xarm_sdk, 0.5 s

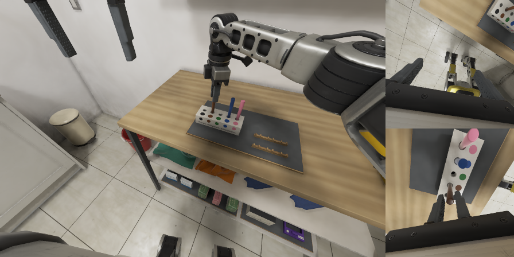R 565 1 130, 0 0 -100, -97 -25 0, 23. L 354 220 339, 0 0 -100, 0 -100 0, 110. Base. Camera 119 13 419, 68 11 -73, 16 -99 0
right.set_servo_cartesian([565.2, 1.0, 130.2, -179.9, -0.1, -75.5])
right.set_gripper_position(176)
left.set_servo_cartesian([354.5, 220.0, 338.9, 179.9, -0.1, 0.1])
left.set_gripper_position(850)
base.move(0.0, 0.0, 0.0)

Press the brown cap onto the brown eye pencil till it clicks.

right.set_servo_cartesian([551.4, 0.2, 176.2, -179.9, -0.1, -75.6])
left.set_servo_cartesian([354.6, 220.0, 338.7, 179.9, -0.1, 0.1])
base.move(-0.1, -0.1, 0.0)
